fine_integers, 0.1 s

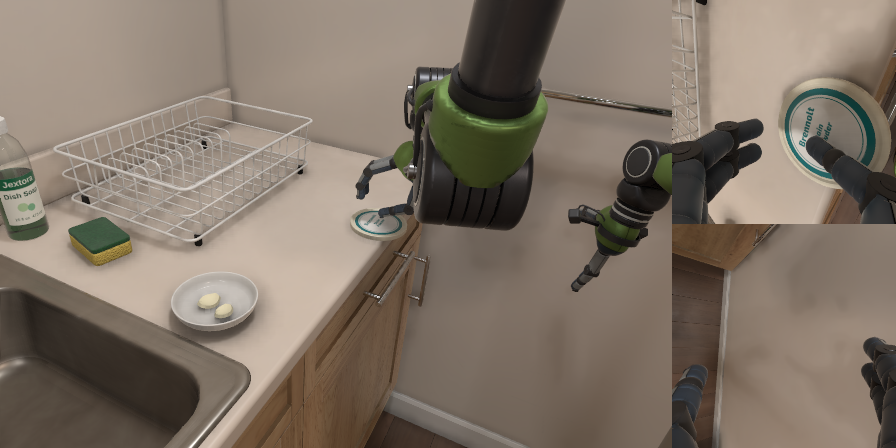R 388 -274 121, 60 -17 -78, 66 -43 61, 126, tips 0 -75 146, 12 74 147, -12 74 147. L 530 111 201, 39 48 -78, -50 -61 -62, 36, tips 0 27 145, 12 -26 146, -12 -26 146. Camera -201 451 623, 81 -29 -51, -31 -95 5
38795,-27354,12123,22319,12998,6297,12610,0,-7488,14558,1151,7369,14672,-1151,7368,14672,53046,11098,20115,-23477,8387,-2933,3589,0,2725,14540,1152,-2555,14644,-1152,-2594,14638

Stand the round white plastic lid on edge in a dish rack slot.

38775,-27354,12135,22313,12996,6300,12610,0,-7483,14560,1152,7360,14675,-1152,7360,14675,51553,9654,20221,-22473,8285,-3617,3601,0,2694,14534,1152,-2567,14639,-1152,-2676,14638
